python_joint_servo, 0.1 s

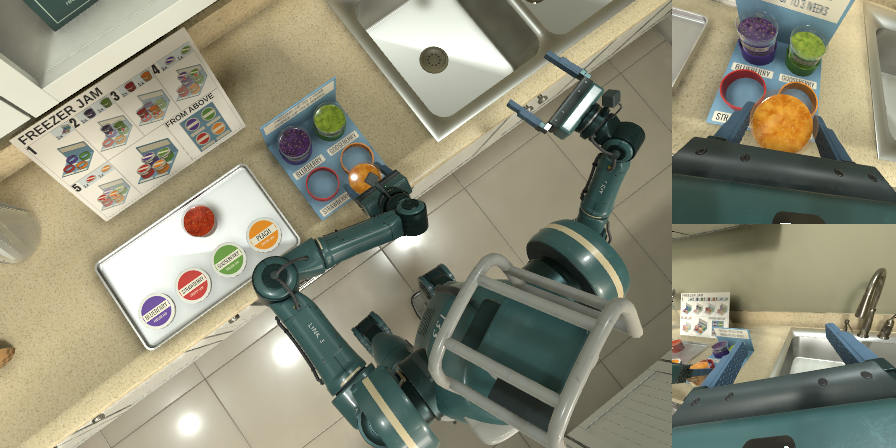R joints -7 27 57 139 -100 70 -25, 376 -395 294, 97 25 -7, 26 -95 16, 110. L joints 82 7 -99 110 -145 95 105, 452 -47 90, 71 0 -70, 0 -100 0, 79. Torso joints 448. Base. Camera 258 185 1239, 13 -10 -99, -60 -80 0
right.servo_j([-0.118, 0.474, 0.998, 2.421, -1.747, 1.214, -0.445])
right.gripper.move(0.110)
left.servo_j([1.437, 0.120, -1.734, 1.912, -2.523, 1.653, 1.827])
left.gripper.move(0.079)
torso.move(0.448)
base.move(0.000, 0.000, 0.000)

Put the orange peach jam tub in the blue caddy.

right.servo_j([-0.119, 0.474, 0.999, 2.422, -1.746, 1.214, -0.445])
left.servo_j([1.440, 0.089, -1.720, 1.787, -2.517, 1.581, 1.761])
left.gripper.move(0.070)
